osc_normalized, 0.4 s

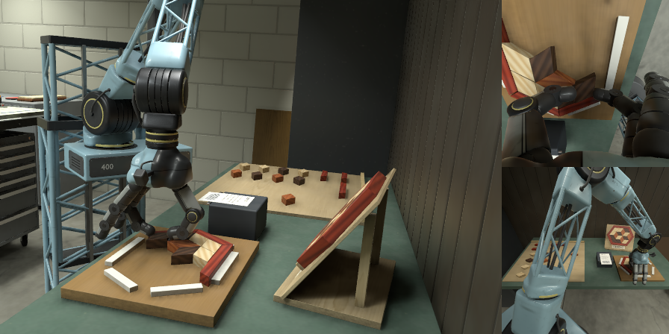R 673 -139 43, 0 0 -100, -79 -61 0, 26, tips 0 -27 158, 30 108 170, 0 22 160, -30 108 169. Base. Camera 1388 -508 361, -76 62 -21, 62 78 6

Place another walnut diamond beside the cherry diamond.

[0.000, 0.000, 0.000, 0.000, 0.000, 0.000, 0.63, 0.000, -0.020, 0.007, 0.000, 0.000, 0.000, 0.000, 0.027, 0.008, 0.000, 0.000, 0.000, 0.000, 0.000, 0.000]
